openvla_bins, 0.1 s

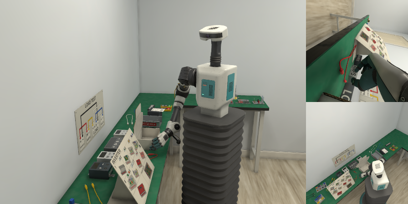R -12 312 1914, -86 48 16, -4 25 -97, 9, tips 15 30 124, 15 63 125, 6 44 74, -10 41 66, -22 39 59. Base. Camera 920, -1 -96 -30

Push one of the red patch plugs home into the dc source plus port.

129 133 130 128 125 127 23 128 128 128 128 128 128 128 128 128 128 128 128 128 128 128 128 128 128
